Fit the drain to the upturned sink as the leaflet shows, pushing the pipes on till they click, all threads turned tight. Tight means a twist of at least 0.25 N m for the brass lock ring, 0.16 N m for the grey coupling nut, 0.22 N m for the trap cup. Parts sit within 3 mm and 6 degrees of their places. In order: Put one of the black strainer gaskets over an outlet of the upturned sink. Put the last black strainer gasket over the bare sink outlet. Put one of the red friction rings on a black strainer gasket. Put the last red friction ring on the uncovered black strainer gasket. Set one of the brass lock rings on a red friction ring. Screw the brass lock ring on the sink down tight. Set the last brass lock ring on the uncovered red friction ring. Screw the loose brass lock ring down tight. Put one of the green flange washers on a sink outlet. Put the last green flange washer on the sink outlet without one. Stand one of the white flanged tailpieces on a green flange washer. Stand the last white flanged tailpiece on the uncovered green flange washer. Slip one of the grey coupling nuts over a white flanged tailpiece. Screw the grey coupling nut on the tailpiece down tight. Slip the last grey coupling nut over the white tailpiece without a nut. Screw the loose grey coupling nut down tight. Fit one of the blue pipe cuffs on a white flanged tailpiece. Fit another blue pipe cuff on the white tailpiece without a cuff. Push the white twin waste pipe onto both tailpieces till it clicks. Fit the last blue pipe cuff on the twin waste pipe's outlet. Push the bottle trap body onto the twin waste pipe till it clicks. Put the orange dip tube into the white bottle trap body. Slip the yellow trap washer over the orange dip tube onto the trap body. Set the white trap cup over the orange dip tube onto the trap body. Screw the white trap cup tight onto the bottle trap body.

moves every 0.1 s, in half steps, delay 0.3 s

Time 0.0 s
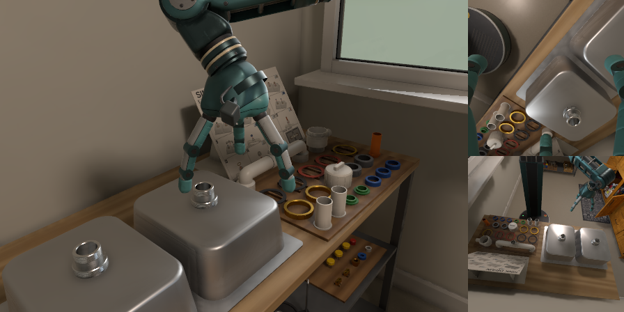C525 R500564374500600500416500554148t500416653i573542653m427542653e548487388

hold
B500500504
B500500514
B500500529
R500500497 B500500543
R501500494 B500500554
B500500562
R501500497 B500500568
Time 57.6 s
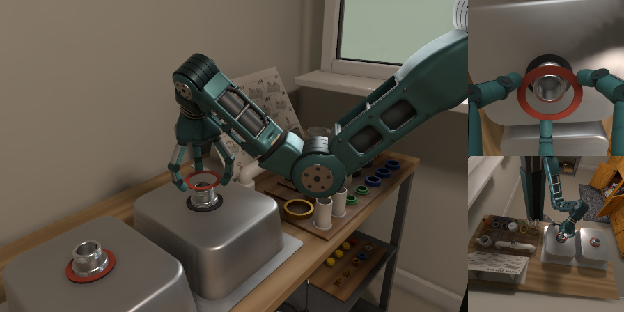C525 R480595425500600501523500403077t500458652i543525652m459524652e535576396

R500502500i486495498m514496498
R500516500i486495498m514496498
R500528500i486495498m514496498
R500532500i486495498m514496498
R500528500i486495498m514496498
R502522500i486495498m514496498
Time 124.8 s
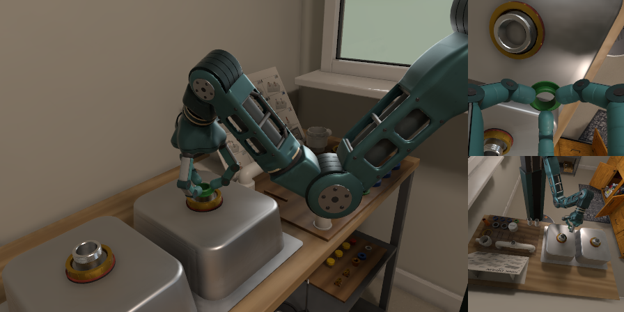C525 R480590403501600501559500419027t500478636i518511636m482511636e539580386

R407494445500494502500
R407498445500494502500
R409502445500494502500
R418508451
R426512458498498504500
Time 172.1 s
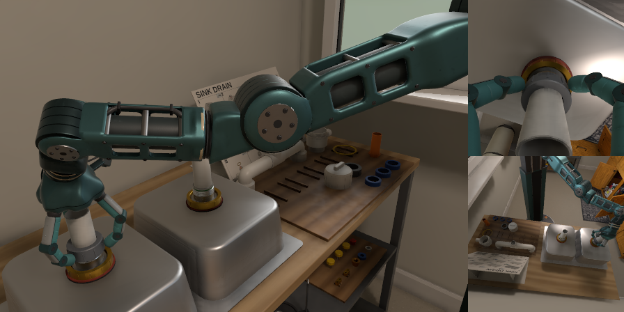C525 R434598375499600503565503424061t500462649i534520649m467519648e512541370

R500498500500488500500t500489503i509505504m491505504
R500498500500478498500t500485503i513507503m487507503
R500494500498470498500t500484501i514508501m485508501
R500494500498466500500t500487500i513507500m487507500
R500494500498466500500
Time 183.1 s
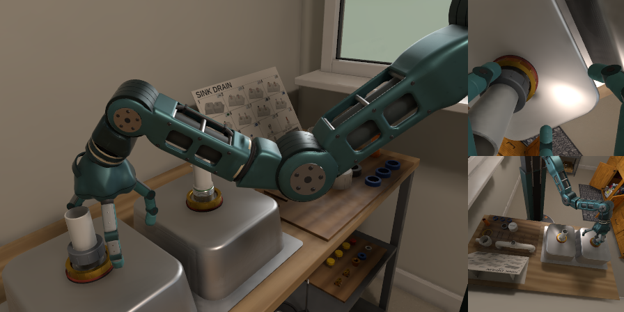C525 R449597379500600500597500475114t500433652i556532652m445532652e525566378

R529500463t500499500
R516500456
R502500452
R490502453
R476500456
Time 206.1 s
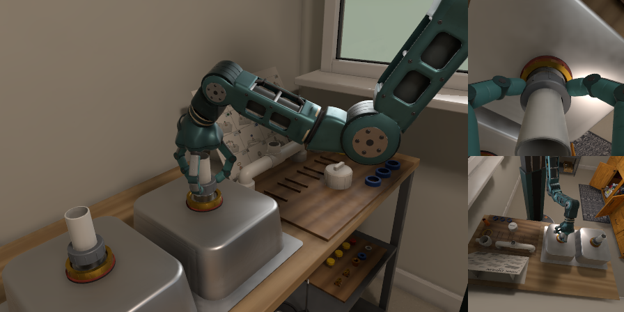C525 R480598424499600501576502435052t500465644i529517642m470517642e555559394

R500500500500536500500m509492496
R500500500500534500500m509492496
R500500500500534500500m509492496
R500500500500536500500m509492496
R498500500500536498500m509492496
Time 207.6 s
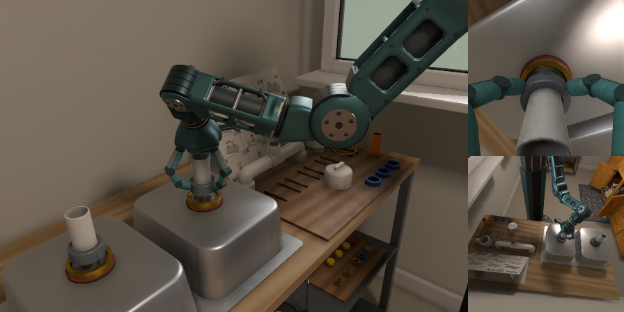C525 R480598424501600501483502401052t500465644i529517642m470517642e541550393

R500500500500528500500t500506498i495497498m505496498
R500500500500514500500t500501500i499500500m501499500
Rt500499501i501500501m499500501
Rt500500501i501501503m499501503
Rt500498503i501501504m498501504
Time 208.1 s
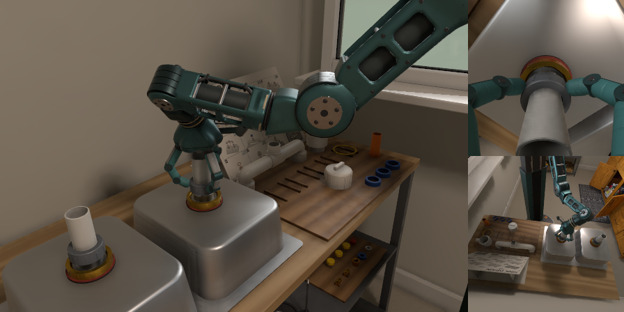C525 R480598424501600501453502412053t500465644i530517642m470517642e535546394

Rt500498504i502501505m498501505
Rt500498504
R500500500t500498502i502501502m499501502
Rt500498500i502501500m498501501
Rt500498499i502501500
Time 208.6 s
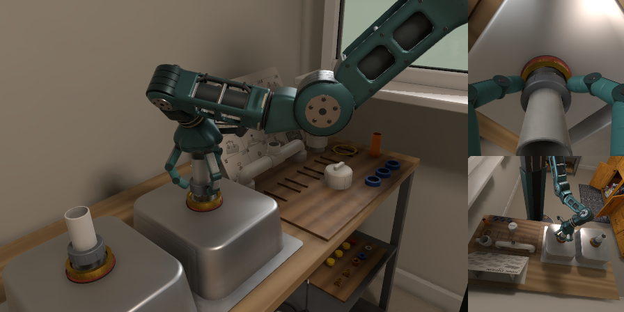C525 R480598424501600501452502412060t500462649i533519648m467519647e535546394

R500500500500496500500t500492503i507504504m493504504
R500498500500486500500t500487503i511506504m489506504
R500498500500478500500t500484503i514508503m486508503
R500498500500474500500t500483501i515509501m485509501
R500498500500472500500
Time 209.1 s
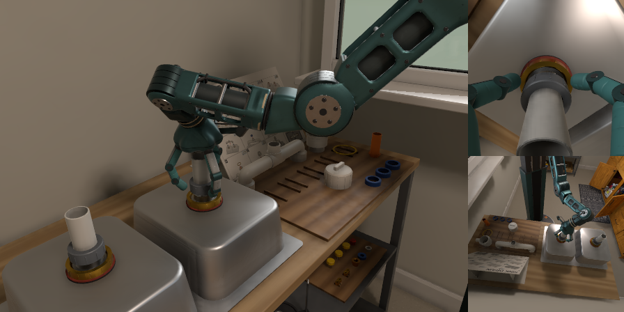C525 R480598424501600501454502411073t500455651i539522651m462522651e535546394

R500498500500472500500
R500498500500470500500t500498499
R500498500500468500500
R500498500500468500500
R500496500498466500500
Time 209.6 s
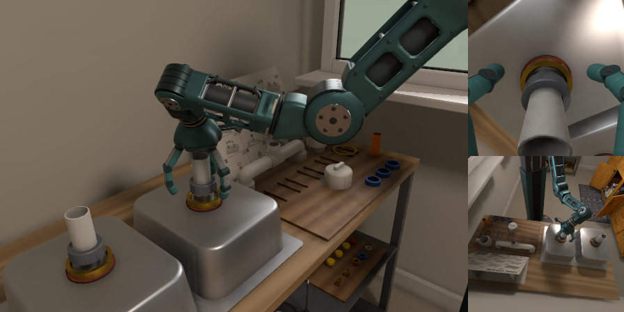C525 R480598424501600501478501402111t500436653i555532653m445532653e539549393

R502498500498466500500
R500498500500466502500
R500498500500464502500
R500498500500464500500
R500498500500464500500
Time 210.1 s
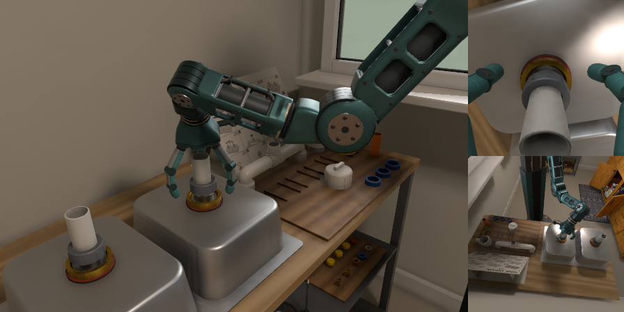C525 R480597424501600501511501401112t500435652i555532653m445532653e544553393

R500496500500466500500
R500498500498466500500
R500498500498466500500
R500498500500468500500
R502498500500470500500
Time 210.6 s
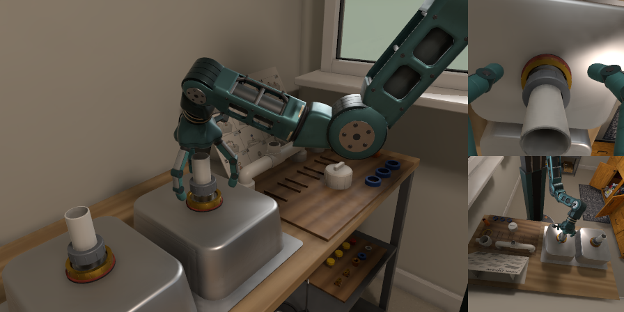C525 R480596424501600501544501410112t500435652i555532653m445532653e549556393

R500498500498470502500
R500498500498472502500
R500498500500474500500
R500498500500476500500
R500498500500482500500
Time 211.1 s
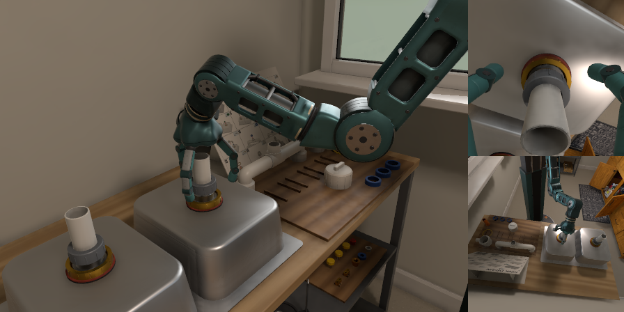C525 R480596424500600500569500427112t500435652i555532653m445532653e552558394

R500500500500492500500
hold
hold
hold
R516500499
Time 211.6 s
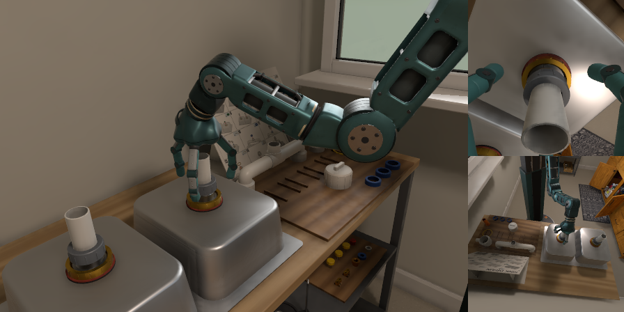C525 R480595424500600500579500439112t500435652i555532653m445532653e554558394

R534500497
R546500496
R550500494
R549500492
R549500490
R545500482
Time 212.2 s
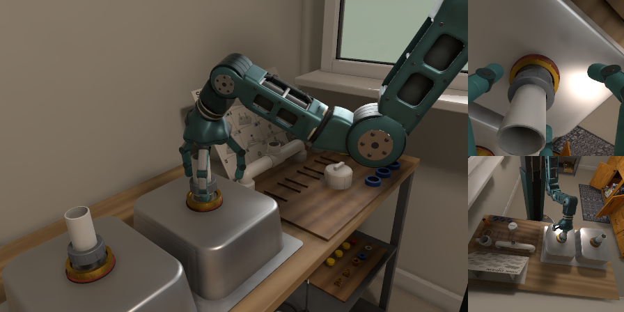C525 R486595424500600500579500439112t500435652i555532653m445532653e559561393

R540502471t500504501
R527500458t500505501
R512500449t500505501
R491502445
R474502448
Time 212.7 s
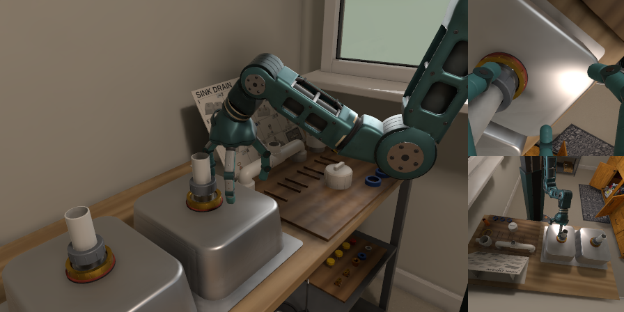C525 R499596421500600500579500438114t500432652i555532653m445532653e570565390

R461502461
R452502476t500496500
R450500496t500494500
R451498512t500492499
R456500530t500490499
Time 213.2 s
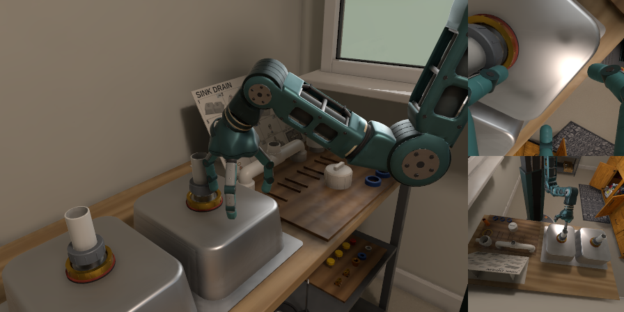C525 R497596408500600500579500438108t500441653i555532653m445532653e570565386

R465500543t500490499
R482500552t500492499
R501500556
R516500547t500500499
R527498536t500502500
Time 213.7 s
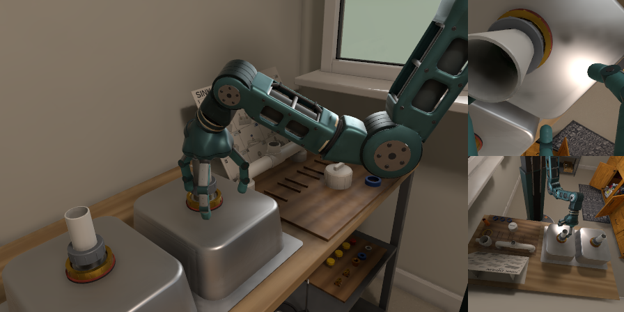C525 R485596411500600500580500440113t500434653i555532653m445532653e560562388

R538498523t500504501
R547500510t500504501
R548502494t500505501
R544502478t500506501
R533500463t500507501
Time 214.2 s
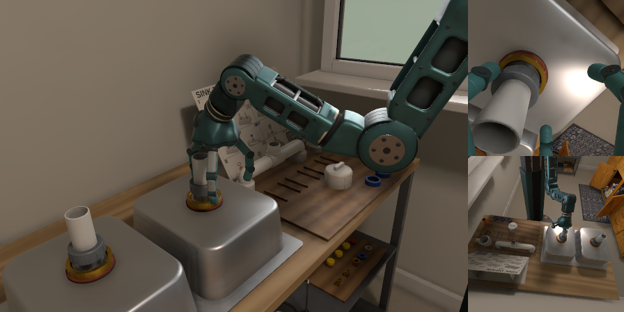C525 R491596422500600500579500439114t500431652i555532653m445532653e563562392

R520502450
R499502446t500504500
R482502447
R466502457
R455502468t500496500
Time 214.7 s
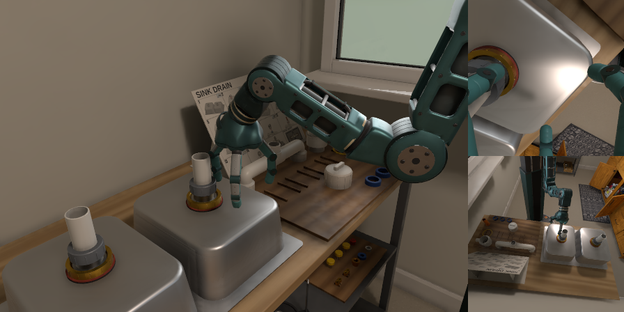C525 R501596417500600501578501438110t500438653i555532653m445532653e573566388

R451500488
R450498504t500492499
R454500522t500490499
R461500537t500490499
R476500548t500491499
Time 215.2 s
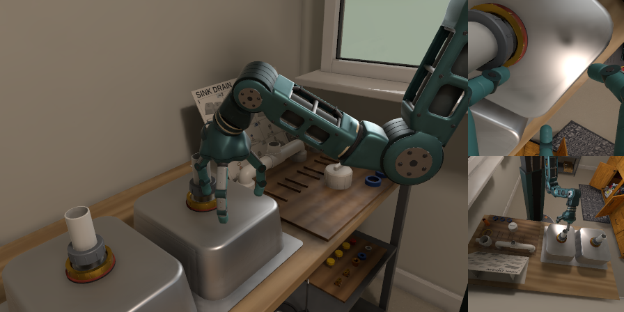C525 R493596406500600500579500439107t500443653i555532653m445532653e567564386

R494500555
R512500551
R524498542t500501500
R535498529t500504501
R544500516t500504501
